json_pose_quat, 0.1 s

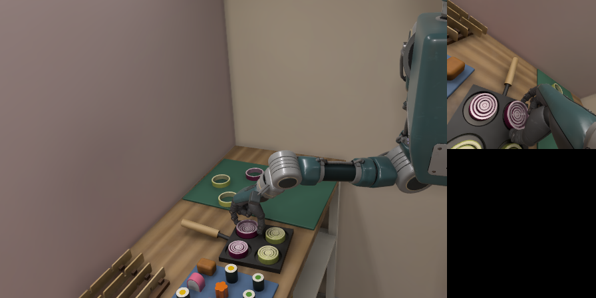R 454 -135 32, 2 -1 -100, 97 -26 2, 39, tips 15 11 124, 15 85 126, 7 43 73, -9 41 65, -21 39 59. Base. Camera 149 622 660, 38 -82 -43, -92 -38 -9
{"arm": {"position": [0.454, -0.135, 0.032], "rotation": [0.010, 0.793, 0.609, 0.003], "gripper": 0.039, "thumb": [0.015, 0.011, 0.124], "index": [0.015, 0.085, 0.126], "middle": [0.007, 0.043, 0.073], "ring": [-0.009, 0.041, 0.065], "little": [-0.021, 0.039, 0.059]}, "base": [0.000, 0.000, 0.000]}

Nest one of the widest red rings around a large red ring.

{"arm": {"position": [0.453, -0.134, 0.028], "rotation": [0.010, 0.793, 0.610, 0.004], "thumb": [0.015, 0.010, 0.124], "index": [0.015, 0.086, 0.126], "middle": [0.007, 0.043, 0.072], "ring": [-0.010, 0.040, 0.065], "little": [-0.021, 0.039, 0.058]}}
